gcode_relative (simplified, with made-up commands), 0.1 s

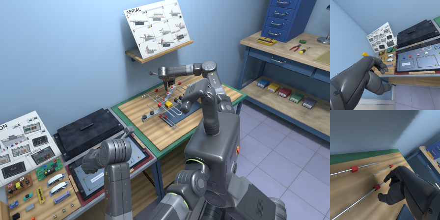R 550 -501 891, 0 -1 -100, 13 -99 1, 23, tips 15 20 125, 15 73 126, 7 43 74, -10 40 66, -22 39 60. L 365 358 1123, 10 1 -100, -99 -9 -10, 35, tips 15 -22 124, 23 -72 125, 6 -72 125, -10 -40 66, -21 -39 60. Base. Camera -61 571 1739, 39 -64 -66, -88 -47 -6

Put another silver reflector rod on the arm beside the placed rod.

T1 G91 G1 X-0.2 Y-4.3 Z-5.8 A0.2 B-0.2 C-0.6 S23.0
T2 G91 G1 X0.4 Y0.0 Z-0.1 A0.0 B0.0 C0.0 S34.9
